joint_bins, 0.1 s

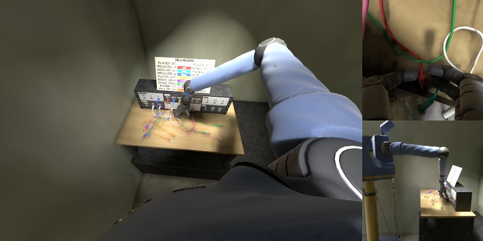R joints 87 40 -124 97 -43 -15 49, 786 -248 5, 23 6 -97, -8 100 5, 21, tips 0 -23 159, 15 21 159, -15 21 160. Torso joints 905. Head -19 53. Camera 126 -13 854, 57 -20 -80, -32 -95 1

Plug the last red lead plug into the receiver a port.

128 128 128 128 128 128 128 36 128 128 128 128 128 128 128 128 128 128 128 128
